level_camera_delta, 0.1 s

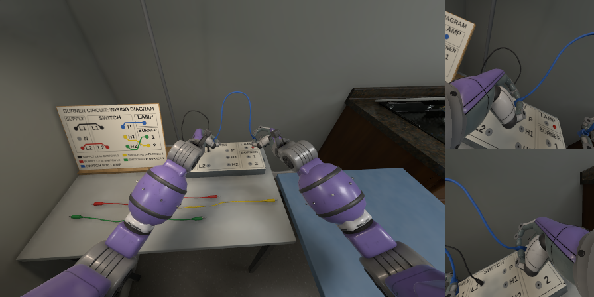R 119 403 469, -70 56 44, 52 -2 85, 0, tips 15 38 105, 27 55 107, 7 45 62, -10 43 55. L -24 401 465, 67 58 47, 57 1 -82, 0, tips 18 -36 106, 19 -56 108, 7 -45 63, -10 -43 56. Base. Head -3 44. Camera 570, 0 69 72, 100 0 0

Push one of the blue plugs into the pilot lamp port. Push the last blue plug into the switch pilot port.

R501511526509509513500t505511494i494490493m500499501r500499500 L522511532511493485500t501489494i503512492m500500500r500500500 B500500500 E500500
